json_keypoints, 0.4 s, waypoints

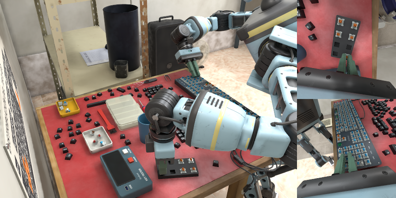R 403 51 788, -59 45 -67, 57 82 5, 10. L 295 618 780, 0 -1 -100, -53 85 -1, 6. Base. Camera 69 1089 1346, 41 -73 -54, -88 -48 -2
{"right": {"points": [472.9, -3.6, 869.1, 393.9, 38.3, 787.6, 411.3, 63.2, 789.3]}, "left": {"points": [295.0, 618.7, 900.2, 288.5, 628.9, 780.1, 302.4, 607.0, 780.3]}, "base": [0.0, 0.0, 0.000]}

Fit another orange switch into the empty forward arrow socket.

{"right": {"points": [471.9, -2.8, 860.5, 394.0, 38.6, 777.8, 411.0, 63.0, 779.3]}, "left": {"points": [296.7, 612.8, 925.0, 291.3, 621.1, 805.0, 302.1, 604.2, 805.0]}, "base": [0.1, 0.1, 0.000]}
